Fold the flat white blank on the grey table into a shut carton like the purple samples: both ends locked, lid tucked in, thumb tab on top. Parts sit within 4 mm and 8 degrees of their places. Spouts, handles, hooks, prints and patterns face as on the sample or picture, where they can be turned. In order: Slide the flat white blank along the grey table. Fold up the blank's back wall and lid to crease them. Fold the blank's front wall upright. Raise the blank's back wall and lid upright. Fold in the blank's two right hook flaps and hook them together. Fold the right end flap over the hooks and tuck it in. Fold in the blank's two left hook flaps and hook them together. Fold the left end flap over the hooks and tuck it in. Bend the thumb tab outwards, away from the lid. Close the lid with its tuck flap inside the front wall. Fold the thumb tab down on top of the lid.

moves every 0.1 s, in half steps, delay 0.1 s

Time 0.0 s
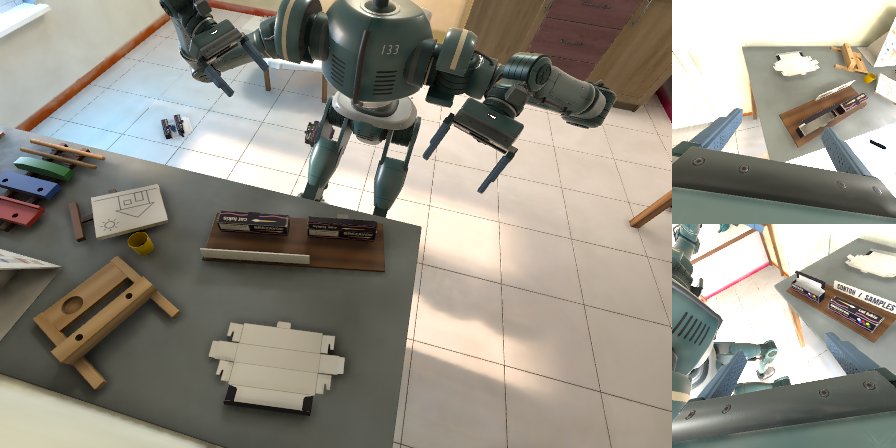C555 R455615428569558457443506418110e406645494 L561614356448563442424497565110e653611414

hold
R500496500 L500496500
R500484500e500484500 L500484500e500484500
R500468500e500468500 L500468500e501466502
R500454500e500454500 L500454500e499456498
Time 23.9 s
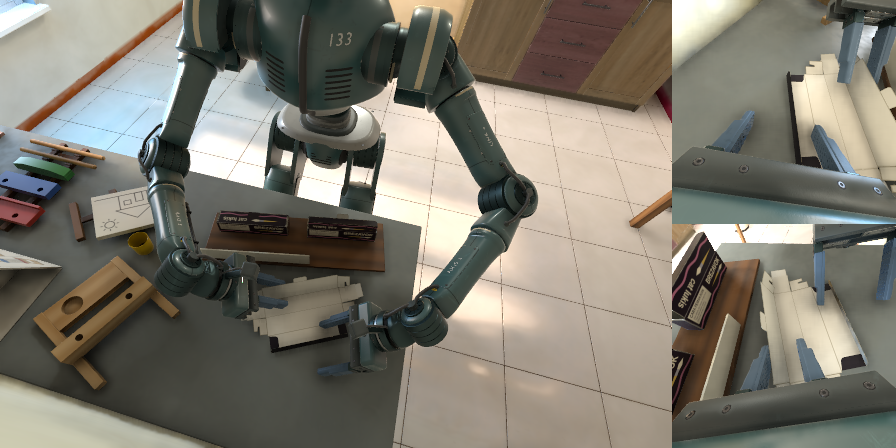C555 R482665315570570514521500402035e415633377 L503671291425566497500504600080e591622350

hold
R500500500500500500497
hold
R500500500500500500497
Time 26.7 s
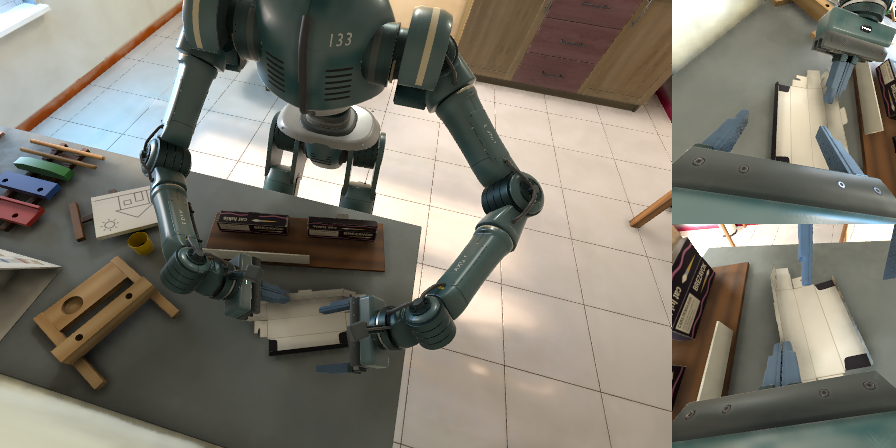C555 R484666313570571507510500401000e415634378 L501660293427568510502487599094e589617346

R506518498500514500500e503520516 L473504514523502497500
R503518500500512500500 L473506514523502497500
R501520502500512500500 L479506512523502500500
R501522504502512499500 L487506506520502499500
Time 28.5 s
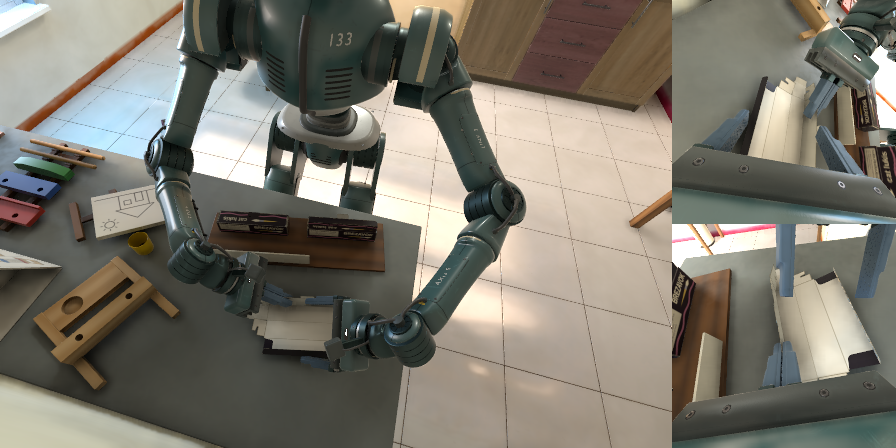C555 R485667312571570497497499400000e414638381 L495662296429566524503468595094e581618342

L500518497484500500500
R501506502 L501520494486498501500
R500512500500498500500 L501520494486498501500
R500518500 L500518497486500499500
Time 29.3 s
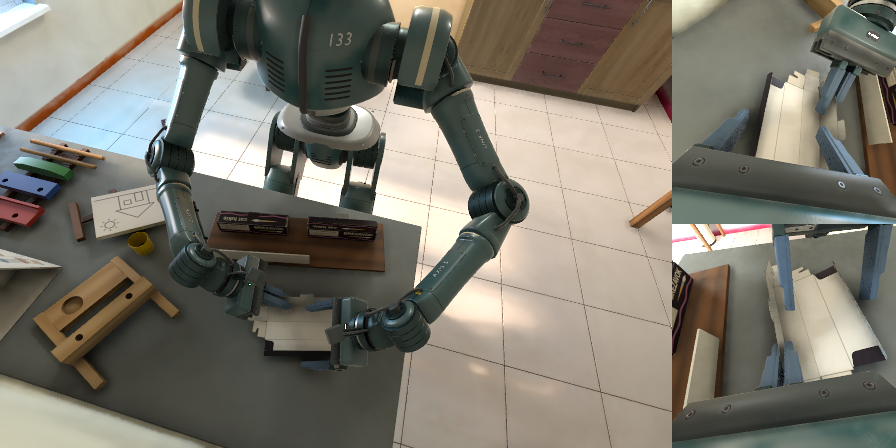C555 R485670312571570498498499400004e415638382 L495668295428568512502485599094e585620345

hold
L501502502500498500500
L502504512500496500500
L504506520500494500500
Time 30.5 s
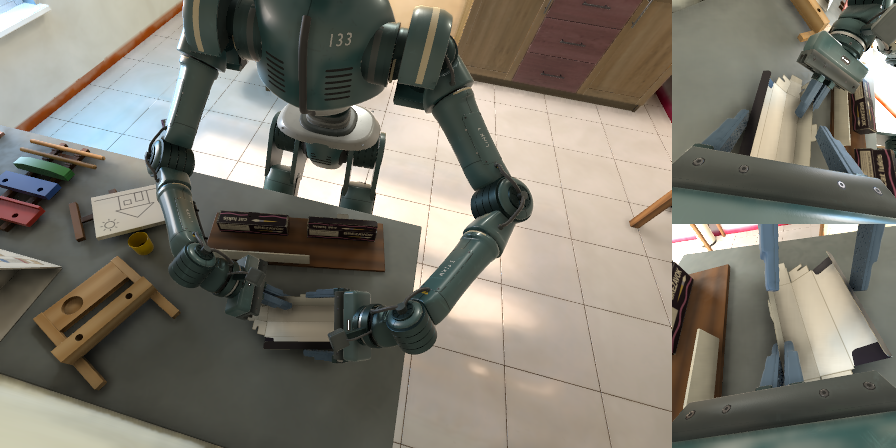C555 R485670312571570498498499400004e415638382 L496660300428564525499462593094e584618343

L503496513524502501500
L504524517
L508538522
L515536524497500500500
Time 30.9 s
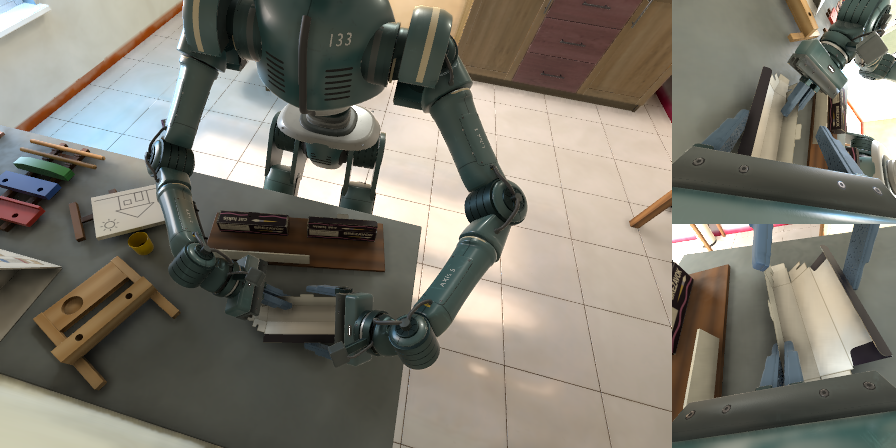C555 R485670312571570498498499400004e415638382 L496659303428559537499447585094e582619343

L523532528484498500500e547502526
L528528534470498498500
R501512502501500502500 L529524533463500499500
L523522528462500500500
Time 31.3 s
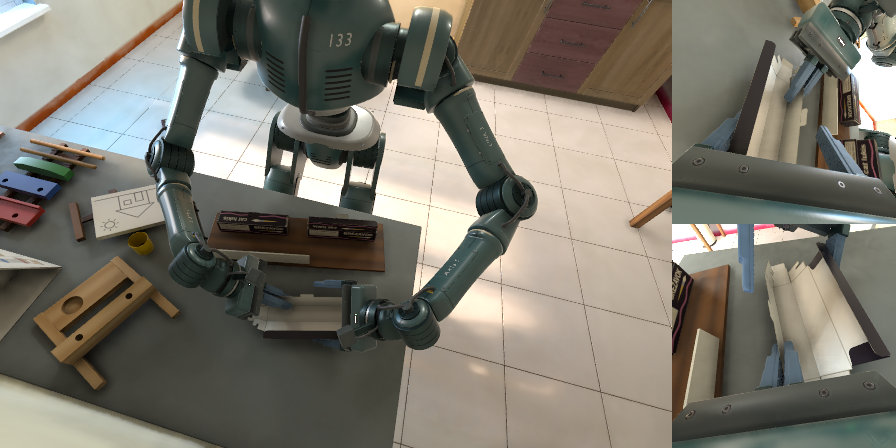C555 R485670312571570498498499400004e415638382 L501665309428564527498459591094e594619349

R499512506 L514522520462500500500
R500512510501500502510 L507520515462500497500
L500520510462500497500
L498516507466500499500
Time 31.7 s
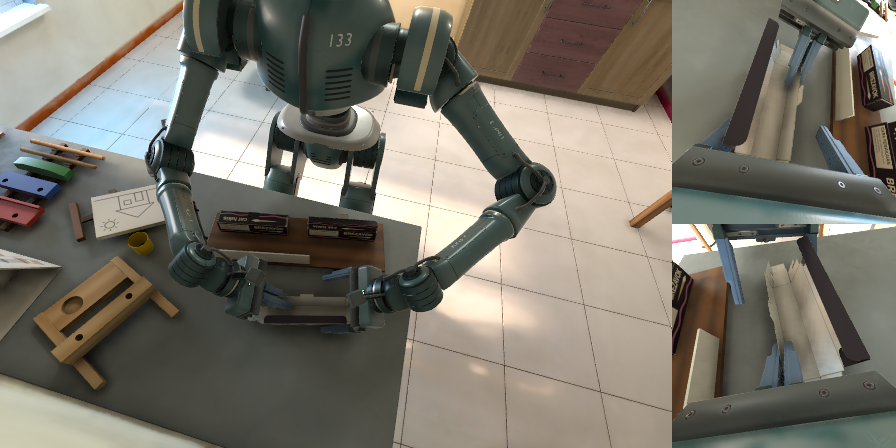C555 R485670313571570497497499400011e414639382 L504669313428569508499487599094e602618356

R501512507 L498510504477500500500
L500504500
hold
hold
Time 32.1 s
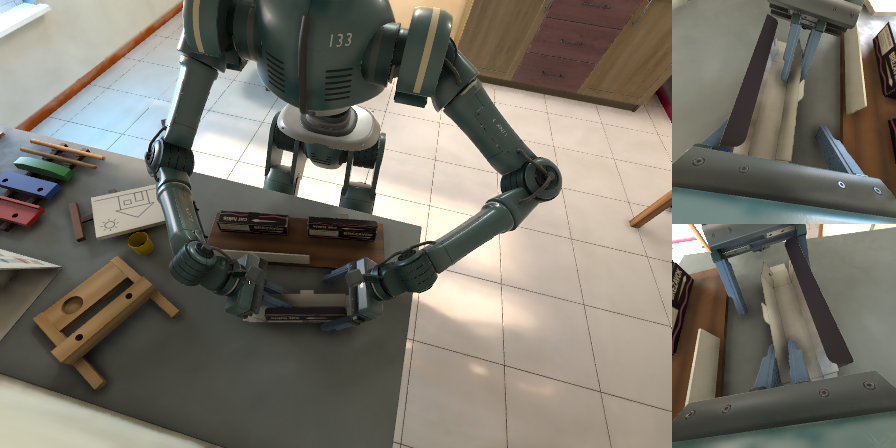C555 R485670313571570497497499400013e414639382 L504671314428569499499501600094e603618357

hold
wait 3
L498500501
hold
hold
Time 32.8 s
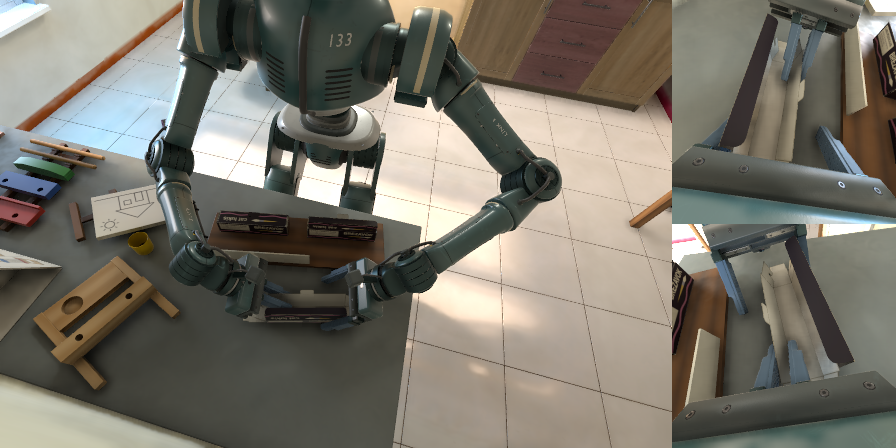C555 R485670313571570497497499400013e414639382 L503671314428569499499500600094e603618357

L500500500
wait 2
R501512504 L501500494
R501512502 L500500487500500503460
L498500478501498504460
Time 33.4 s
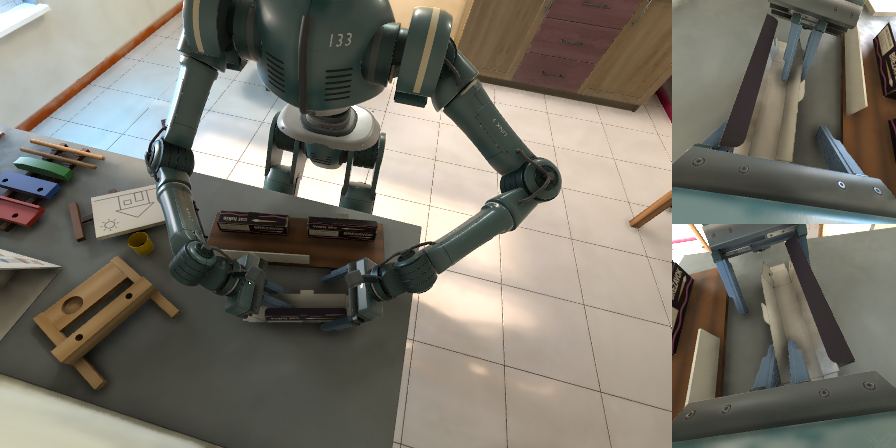C555 R485670312572570497497499400014e415639382 L503671313428569499499500600089e603618357

L497500477501498504460
L496500480500498503460
L499500486500498503468
L501504492
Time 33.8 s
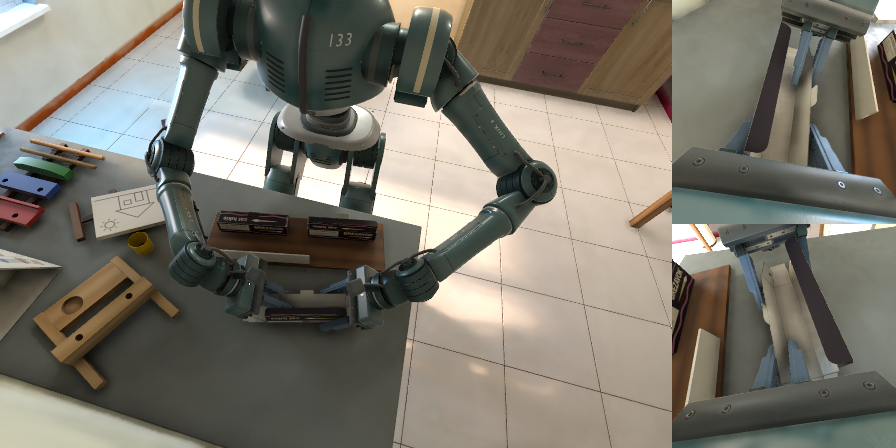C555 R485670312571570498498499400014e415639382 L503671309426567498497500600053e601619356

L500508497
L500508500
R500510500
R500504500
R497494497
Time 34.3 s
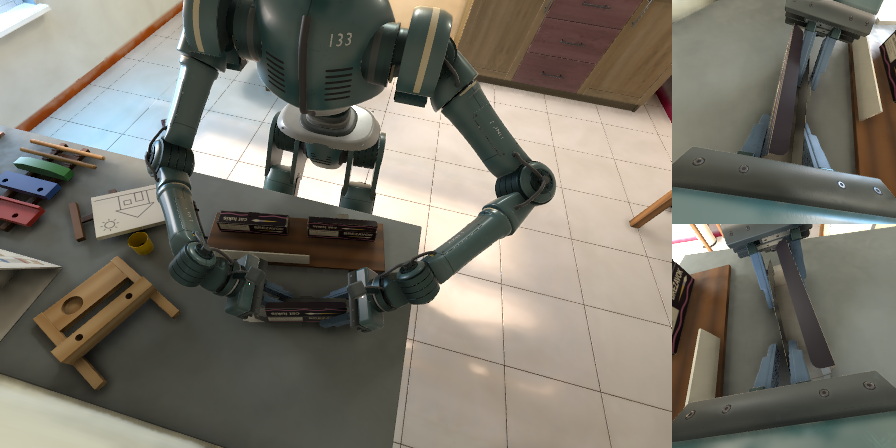C555 R485670312571570498498499400014e415638382 L503671309426567498497500600039e601619356

R479476494501496507500
R460456492500494510500
R447446492500494513500
R451448496500494510486
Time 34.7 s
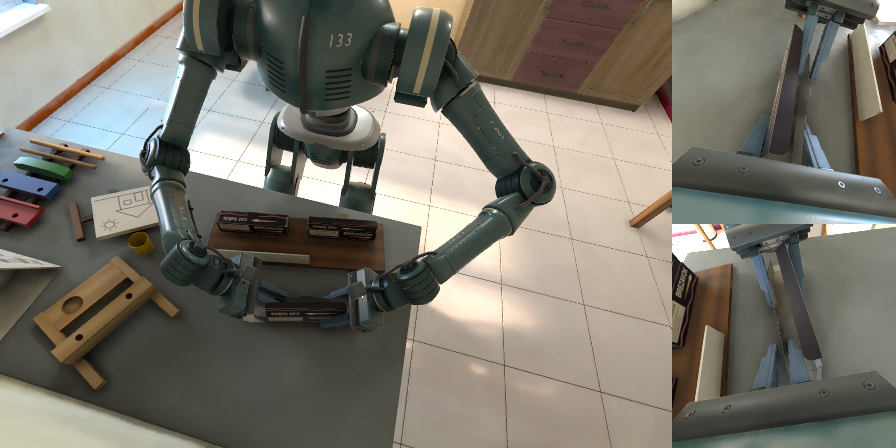C555 R480664312568574500500500400014e411633379 L503671309425567498497500600039e601619356

R480456511500496503500
R516466523501498494500
R549484517501498489500
R562498504501500489500
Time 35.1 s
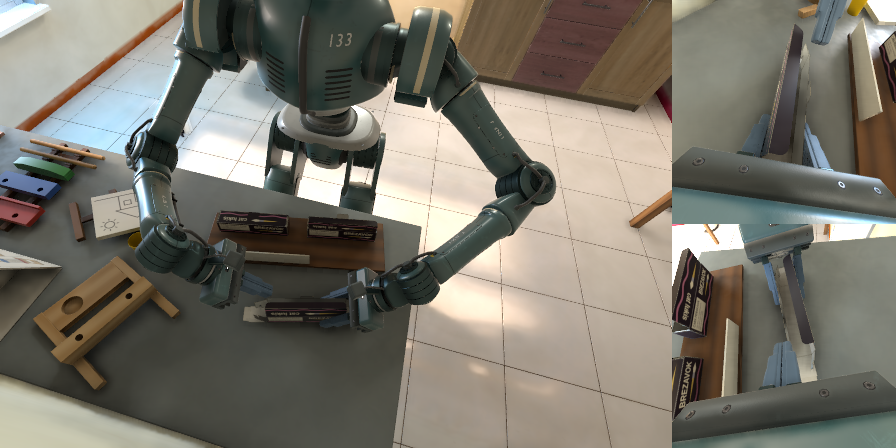C555 R478655314567574502503500400000e409632379 L503671309425567498497500600039e601619356

R544506498501500492500
R517504499
hold
hold
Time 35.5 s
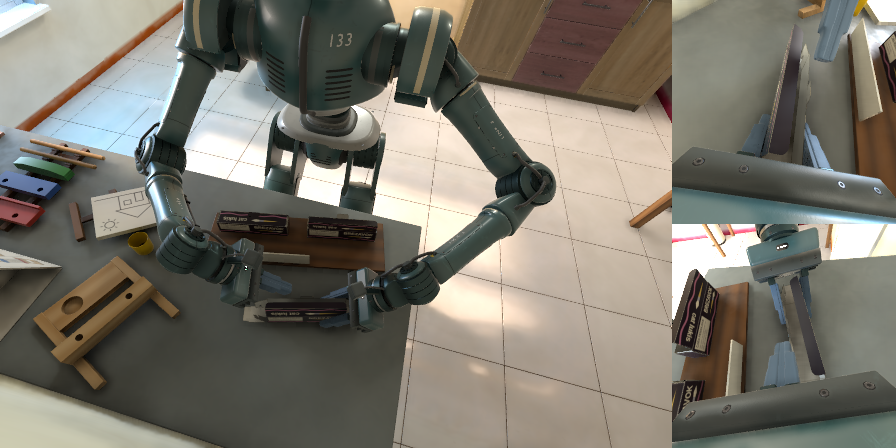C555 R485656314571571502503500400000e413633378 L503671309425567498497500600039e601619356

L500502500
R499500498 L500502500500500500497
L500500500499500498496
hold
hold
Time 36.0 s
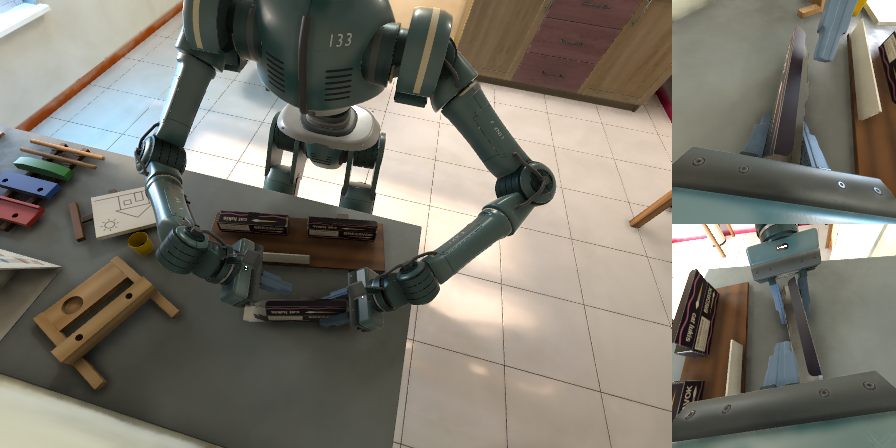C555 R485656314571571502503500400000e413633378 L503671309426567498497500600036e601619356

hold
hold
R500500487
R503500475
R503500469
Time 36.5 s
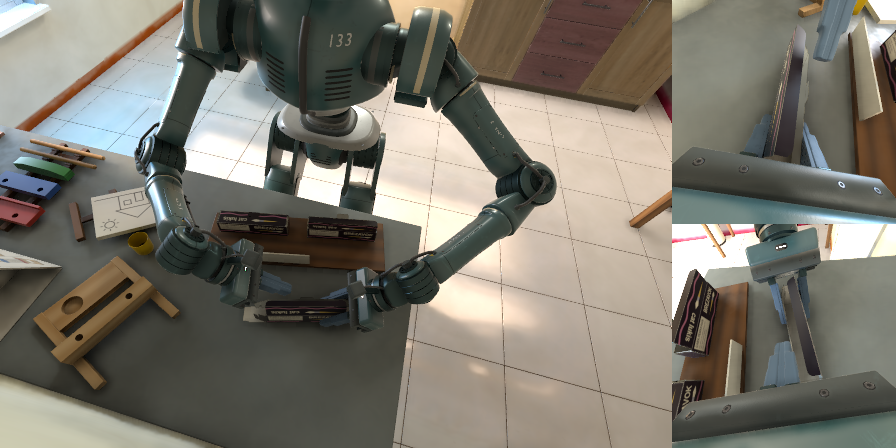C555 R485656313571571502503500400000e413633378 L503671309426567498497500600036e601619356

R501502473
R500500482
R498500494
R489502509
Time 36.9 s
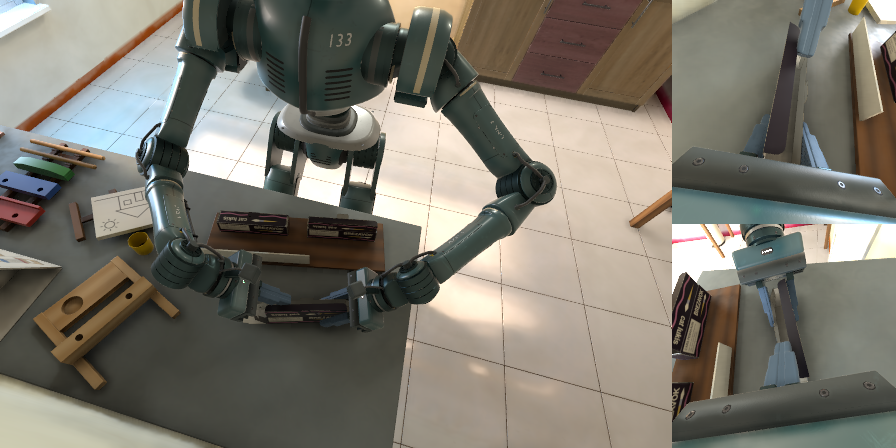C555 R485656307571570502503500400000e416630374 L503671308426567498497500600036e601619356

R477502519500502503500e482514519
R463498517500508510500
R451494506502516519531
R443494500503520523500
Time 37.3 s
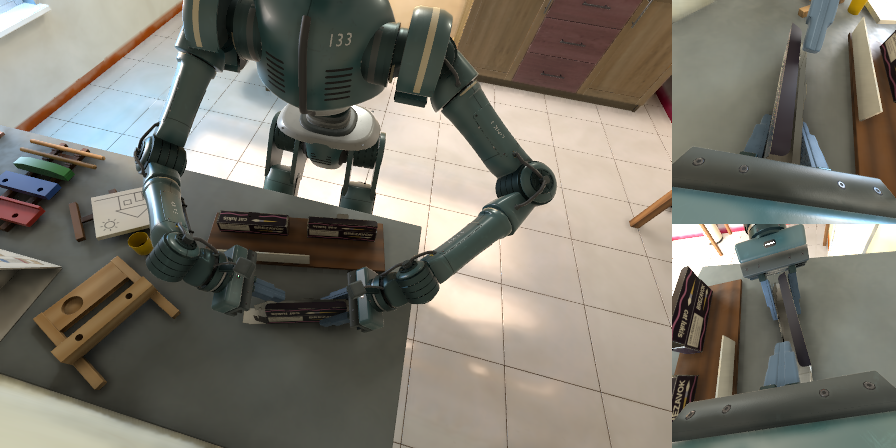C555 R480655310568574500499500400000e411631377 L503671309426567498497500600036e601619356

R443498500503520523500
R450508499502520524500
R463522499502520524500
R483526498503520523500
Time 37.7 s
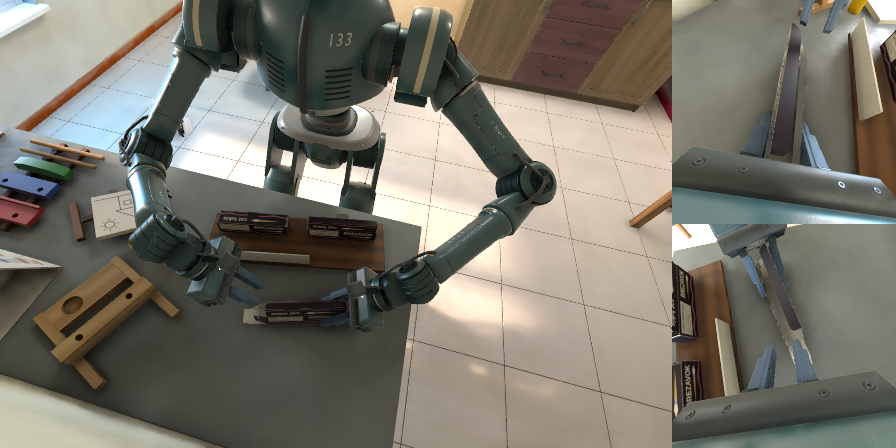C555 R469656310553584492484501401031e405629379 L503671309426567498497500600036e601619356

R499524498503518523500
R506514498501512514500
hold
R500500500
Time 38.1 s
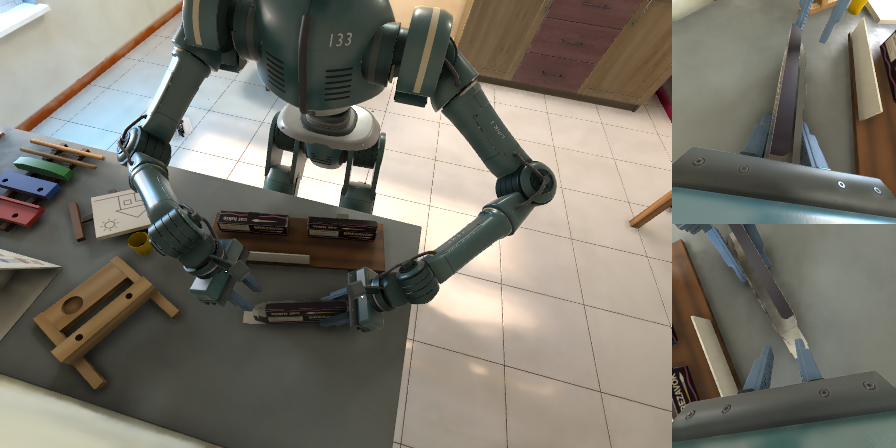C555 R468660310541590488473500404031e406628378 L503671309426567498497500600036e601619356

hold
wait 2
R491502489501506502500 L500494500
R482506481501512502500 L500488500
R485518484500516500500 L500482500
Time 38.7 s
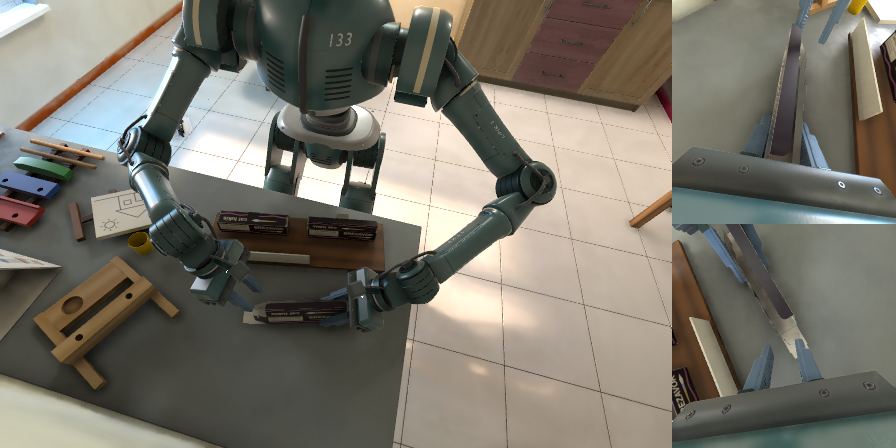C555 R467660309540591488471500404031e406628378 L503671309426567498497500600036e602619356

R492528491500518500500 L500484500
R500522490500526500500 L500490500
R504510486500530500500 L500496500
R511504486500522500500
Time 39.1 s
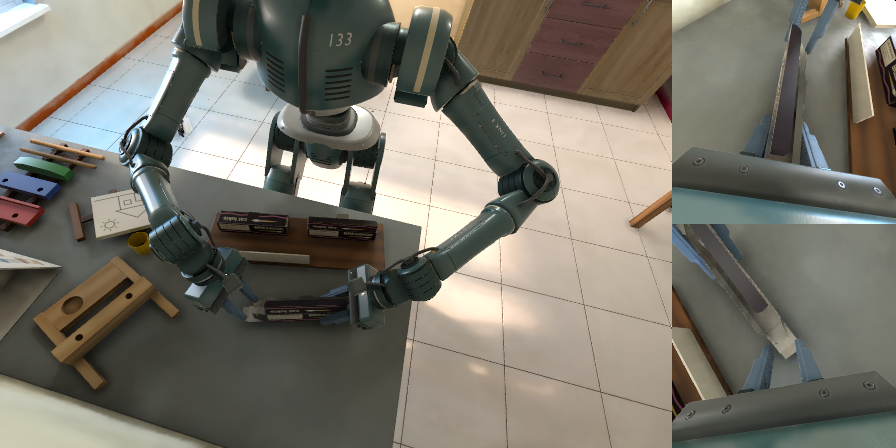C555 R465664306538591483459500409031e406630379 L503668309426567498497500600036e602618356

R517504489500510500479
R516504497
R512506506
hold
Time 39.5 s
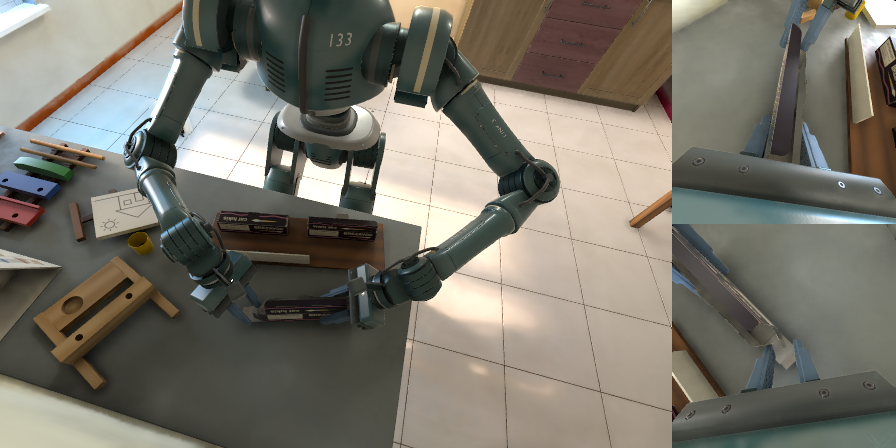C555 R468665304536591479449500414018e408631378 L503668309426567498497500600036e602618356

R504500502
R504498502
R505500506
R506500508
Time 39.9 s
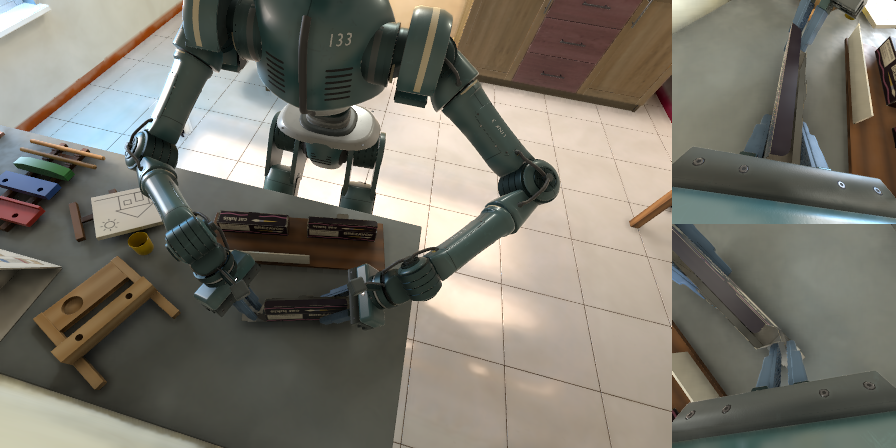C555 R469665305536591479450500414010e408631378 L503668309426567498497500600036e602618356

R503500507500496500500
R500500510500484500500
R496502514500470500515
R497500515500462500500
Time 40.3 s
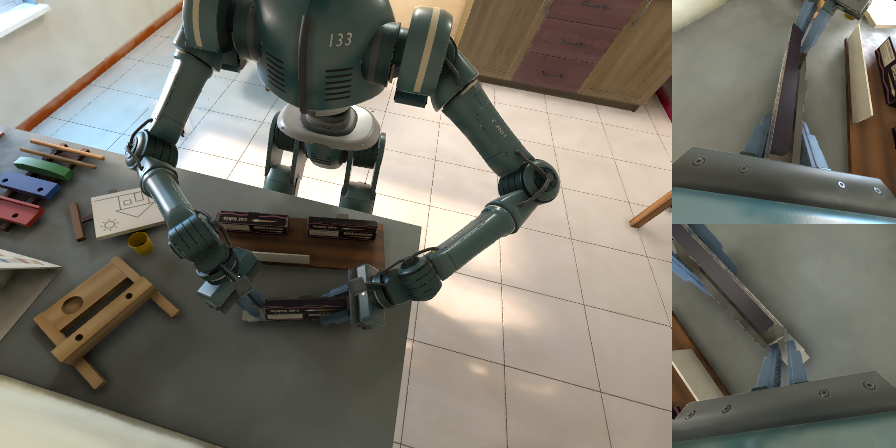C555 R470666307537591480454500411010e408631379 L503668309426567498497500600036e602618356

R501500517500460500500e503496495
R506500511500460500500
R508502504500460500500
R507500497500460500500
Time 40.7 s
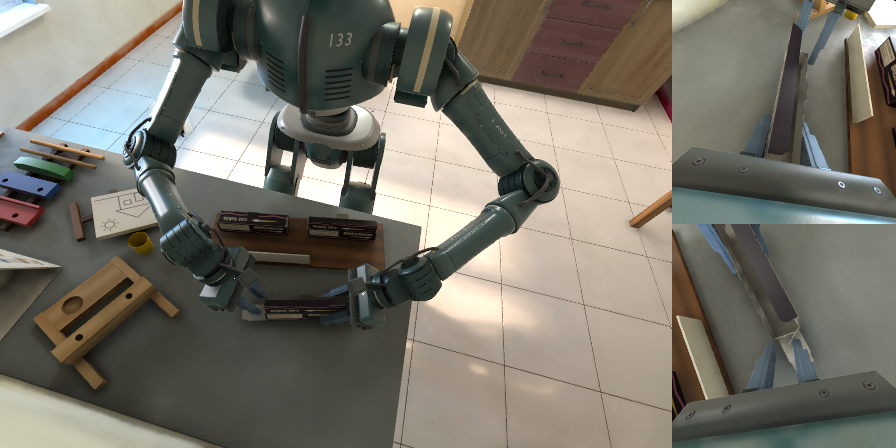C555 R470666310542591493484500401025e409629376 L503668309426567498497500600036e602618356

R507500497500462500500
R504500499500476500500
hold
R500500500
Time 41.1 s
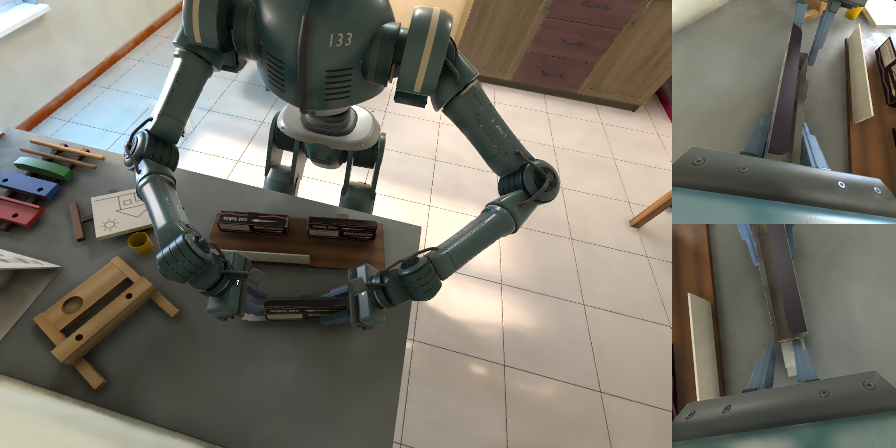C555 R472666309542591502505500400025e412626373 L503668309426567498497500600036e602618356

hold
L500500500501500502497
hold
L500500500500500500500
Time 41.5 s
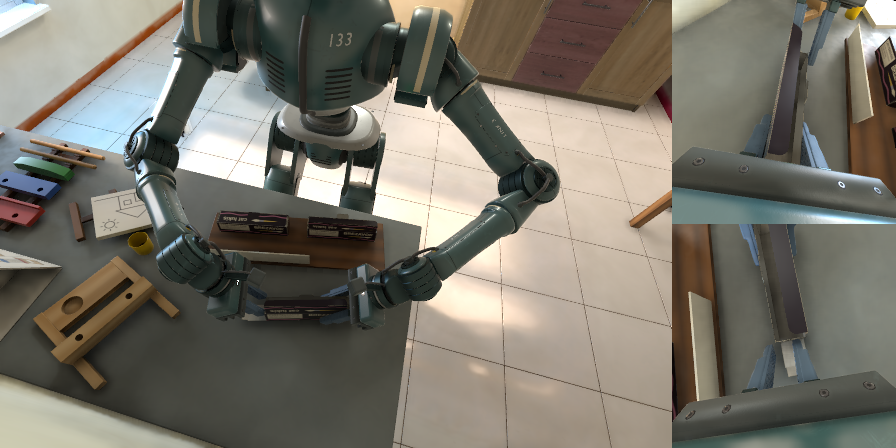C555 R472666309542591502505500400025e412626373 L503668309426567498497500600035e602618356

hold
R498498501
R487488500500500503500
R472478500499500506500
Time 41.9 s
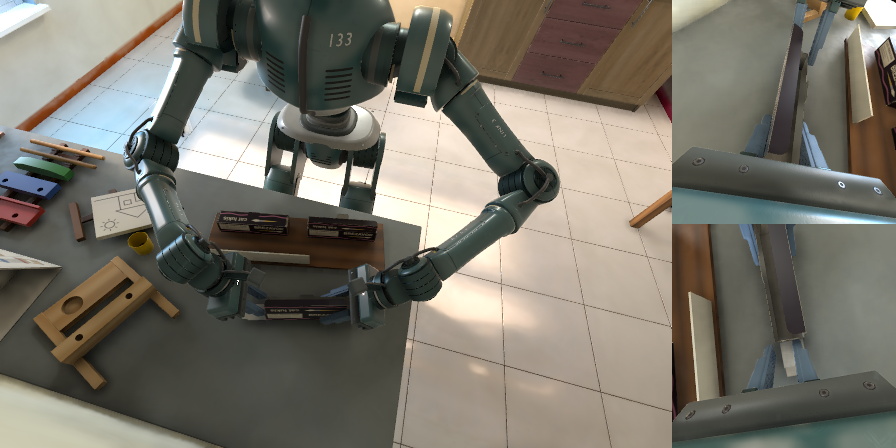C555 R471665310542591502505500400025e411626373 L503668309426567498497500600035e602618356

R452480501499500508500
R440490499499500508500
R445502499499500508500
R462506500501500507500
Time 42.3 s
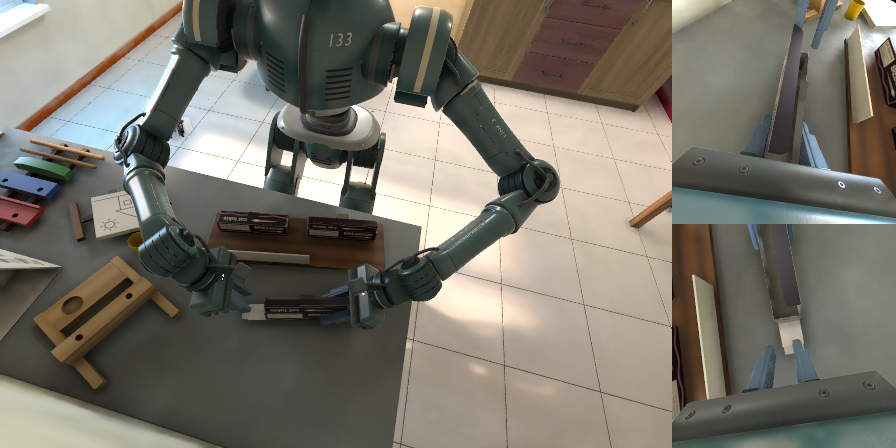C555 R461662309537593501505500400025e406623375 L503668309426567498497500600035e602618356

R480506501
R493502501500500503500
hold
hold
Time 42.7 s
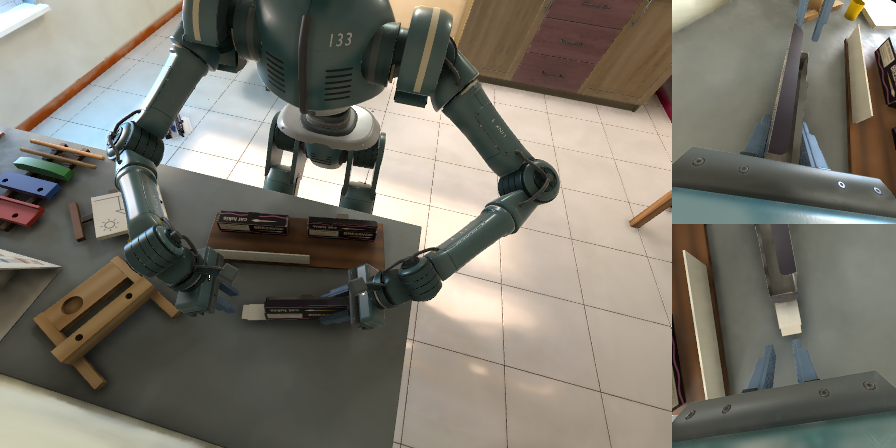C555 R458663310534594502505500400025e405623375 L503668309426567498497500600035e602618356

R501514502 L500496500
R504528505500502500500 L500494500
R505538506 L500492500
R505534506500504500500 L500492500
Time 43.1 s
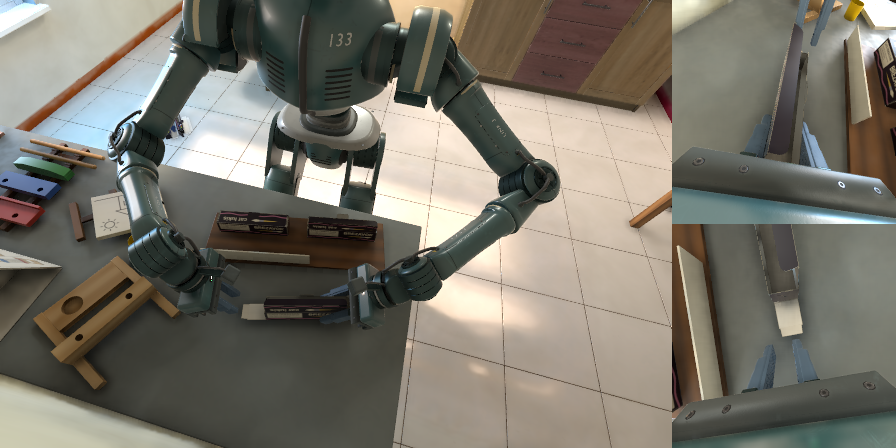C555 R458667310534594501504500400025e405625376 L503667309426567498497500600035e602617356

R511522504 L500494500
R514510501
R511496501 L500504500
R506490501 L500512500
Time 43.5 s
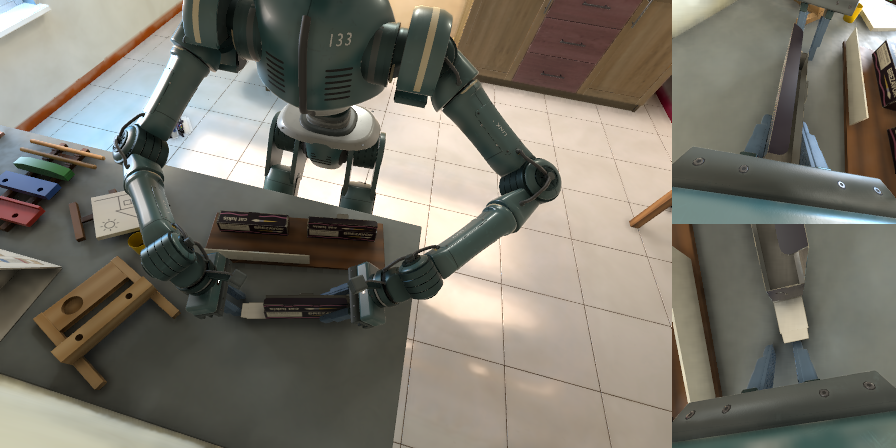C555 R460670311534594501502500400025e406626376 L503666309426567498497500600035e602617356

R503484500489500499500 L500518500
R504484499477500498500e482514522 L500518500
R513488500470500498500 L500518500
R520492499466500499500 L500518500
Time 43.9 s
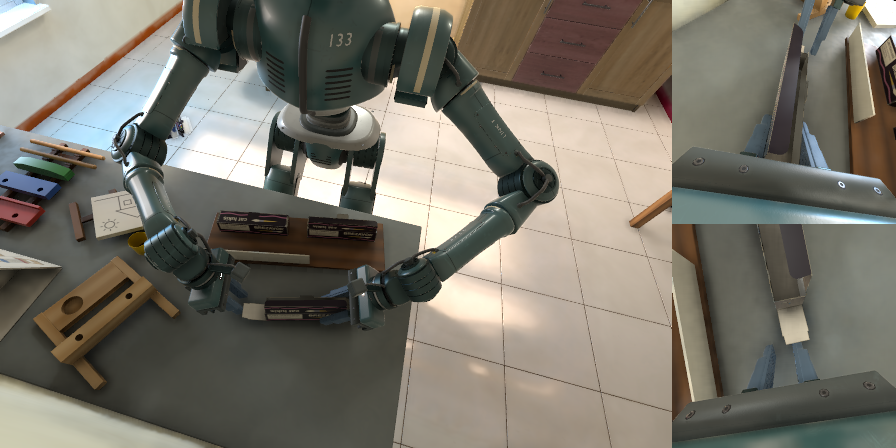C555 R461667311535593491503490401025e403628380 L503669309426567498497500600035e602619356

R526494500464500501500 L500512500
R528494500466500502500
R520496499477500500500
hold
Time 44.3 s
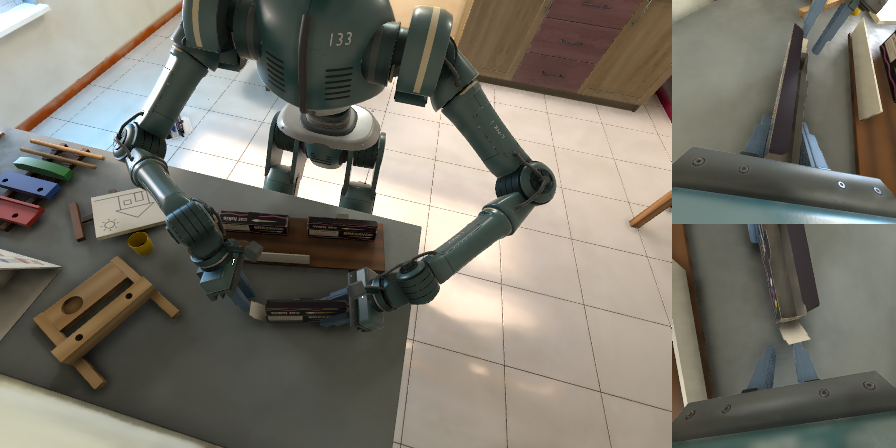C555 R466666311533589469503466406025e400631385 L503671309426567498497500600035e601619356

R500500500
hold
R503498500498500501500 L500502500500500500496
R512494498487502503500 L500502500500500500509
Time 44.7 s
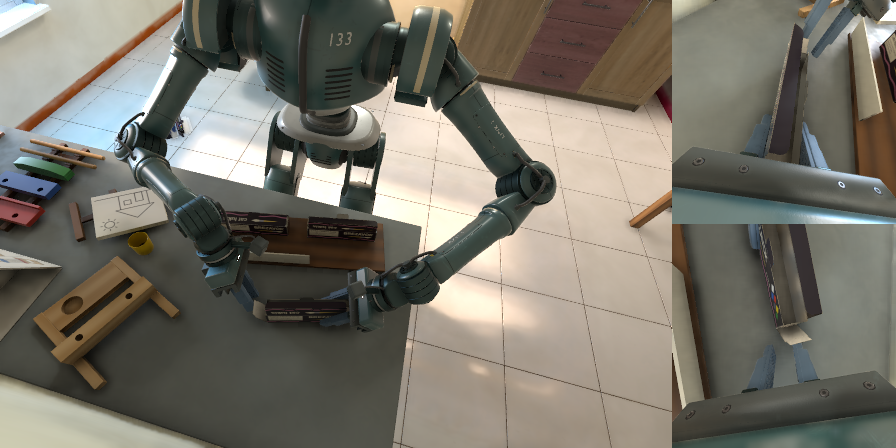C555 R467666311534588467503464407025e400632385 L503671309426567498497500600035e601619357

R523490497477504503500
R527488499481504505500
R524488498491504508500
R518492500499506511500
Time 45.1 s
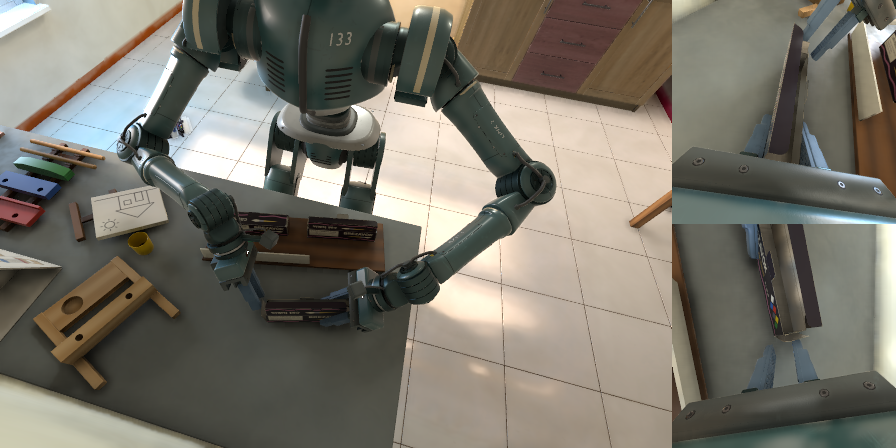C555 R471664310530585456502453412025e402633385 L503671309426567498497500600035e601619357

R514500501500508513500
R511506501500506513500
R508512501500504510500
hold
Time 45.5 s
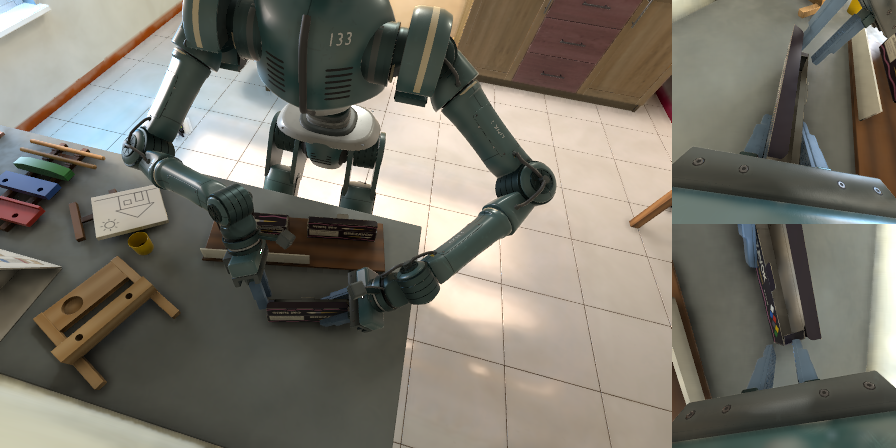C555 R474664310520587454502453412025e406632382 L503671309426567498497500600035e601619357

R500510500501502502500
hold
hold
hold
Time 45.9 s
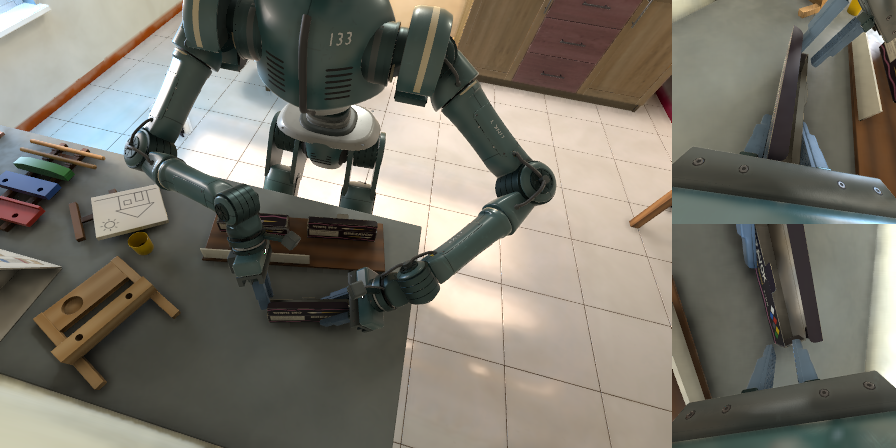C555 R474664310519587453502452412025e406633382 L503671309426567498497500600035e601619357

hold
hold
hold
hold
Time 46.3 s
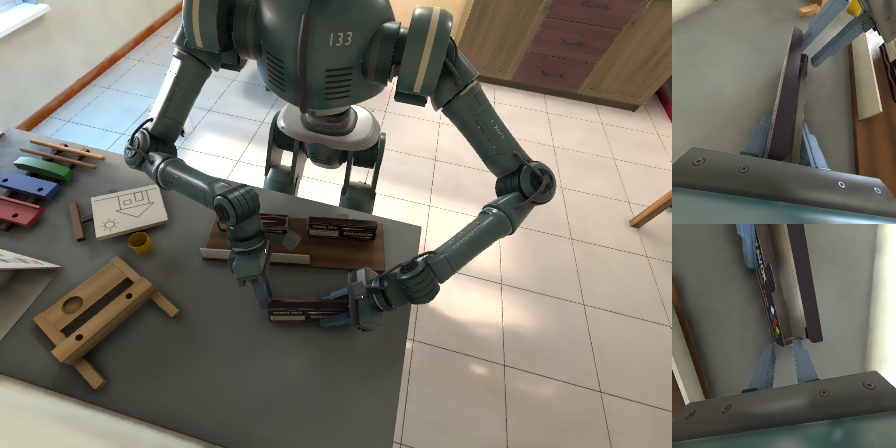C555 R474664310519587453502452412025e406633382 L503671309426567498497500600035e601619357

hold
hold
R506506501501500504500 L499502498500500500508
R514504501502502509500
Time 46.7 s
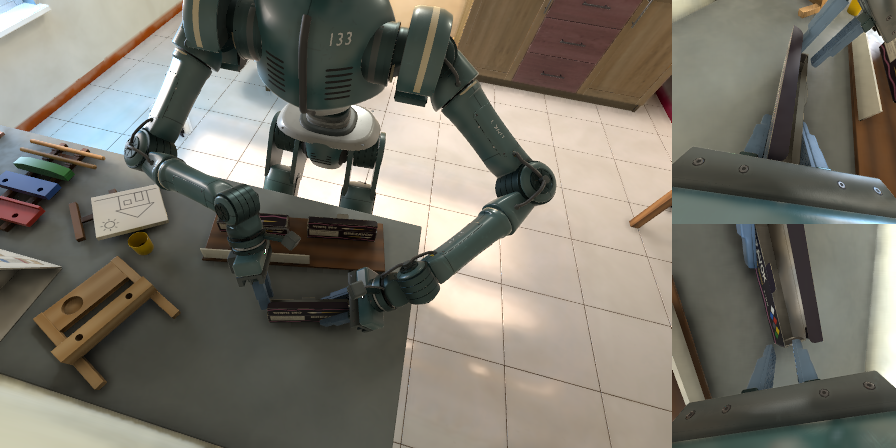C555 R474664310519587453502452412025e406633381 L503671309426567498497500600035e601619357

R520504502502504512500
R524504501502504512500
R518506500502504509500
R517510502502504509500
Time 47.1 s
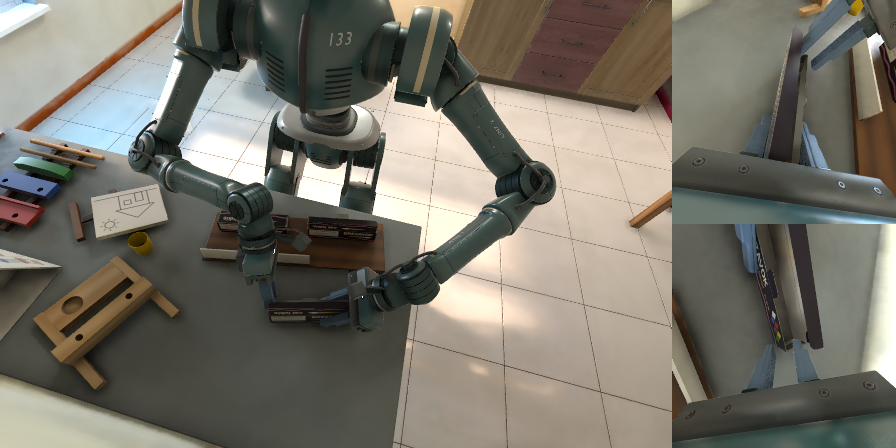C555 R477664310509588453502452412025e412632378 L503671309426567498497500600035e601619357

R511514501502502506500
R508518501503500503500
R498520501503500503500
R496520501503500503500
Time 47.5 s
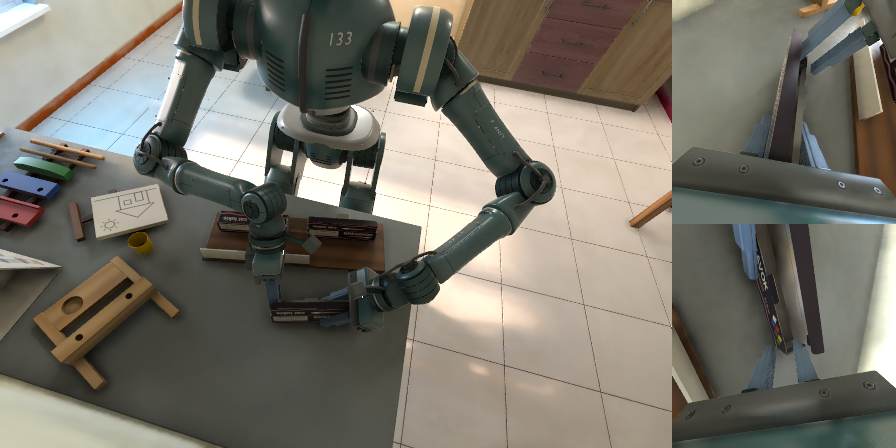C555 R478664310504587452502451413025e414631376 L503671309426567498497500600035e601619357

R491520502
R488518502506500501500
hold
hold
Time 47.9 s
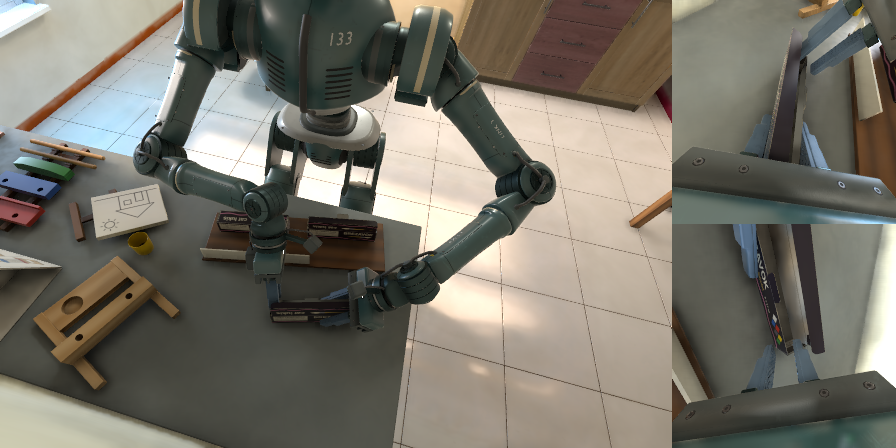C555 R478664310504587451503451413026e413631376 L503671309425567498497500600035e601619357

R497518500
R504514502506500498500
R504498502507498492500
R500484503507494487500
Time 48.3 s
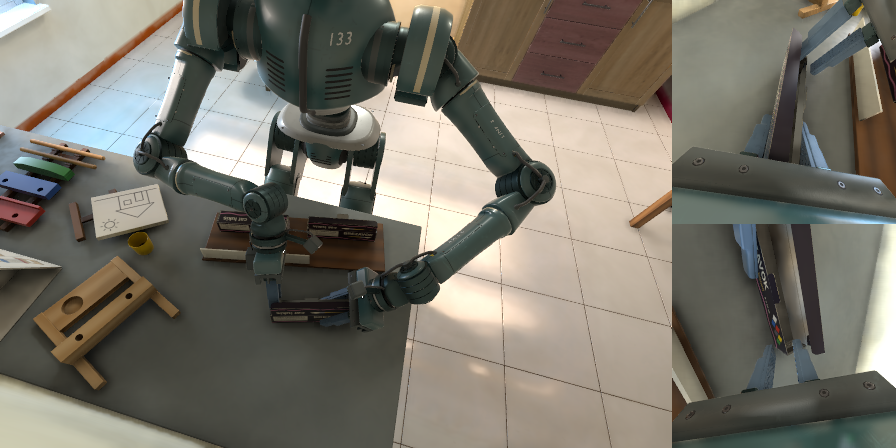C555 R478664310505587451503451413025e413631376 L503671309425567498497500600035e601619357

R479478506512490480500
R460480512517488476500e452500526
R468488511512490483500
R488496504
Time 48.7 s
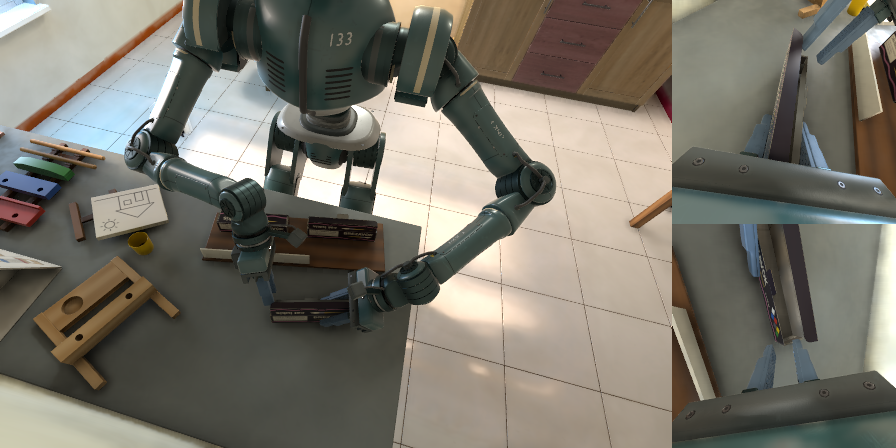C555 R473660312520589460502459409025e406631380 L503671309425567498497500600035e601619356

hold
hold
hold
hold
R493500498512500493529
